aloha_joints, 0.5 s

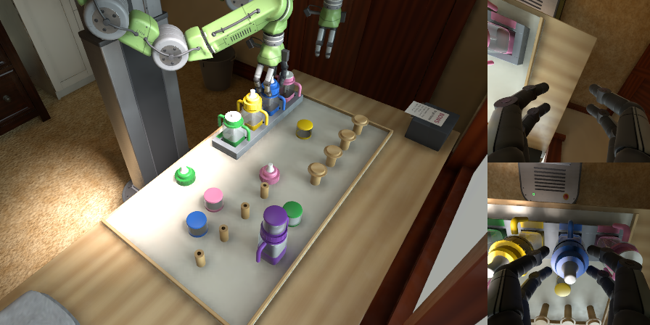R joints -53 9 29 74 121 147 78, 357 166 130, 0 0 -100, -10 100 0, 57, tips 19 -37 146, 18 36 146, -18 36 146, -18 -36 146. L joints 40 -20 73 55 128 137 19, 388 454 148, 0 0 -100, -35 94 0, 61, tips 18 38 146, 18 -38 146, -18 -38 147, -18 38 147. Torso joints 730. Base. Camera 883 -626 760, -43 54 -72, 78 62 0
[0.695, -0.351, 1.267, 0.955, 2.239, 2.390, 0.332, 0.48, 0.018, 0.038, 0.146, 0.018, -0.038, 0.146, -0.018, -0.038, 0.147, -0.018, 0.038, 0.147, -0.922, 0.158, 0.508, 1.290, 2.109, 2.559, 1.364, 0.45, 0.019, -0.037, 0.146, 0.018, 0.036, 0.146, -0.018, 0.036, 0.146, -0.018, -0.036, 0.146, 0.730, 0.000, 0.000, 0.000]

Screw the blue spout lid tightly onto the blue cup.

[0.695, -0.350, 1.266, 0.955, 2.239, 2.389, 0.333, 0.48, 0.018, 0.038, 0.146, 0.018, -0.039, 0.146, -0.018, -0.038, 0.146, -0.018, 0.038, 0.146, -0.923, 0.089, 0.669, 1.161, 2.169, 2.482, 0.391, 0.45, 0.019, -0.037, 0.146, 0.018, 0.037, 0.146, -0.018, 0.036, 0.146, -0.018, -0.037, 0.146, 0.730, 0.000, 0.000, 0.000]
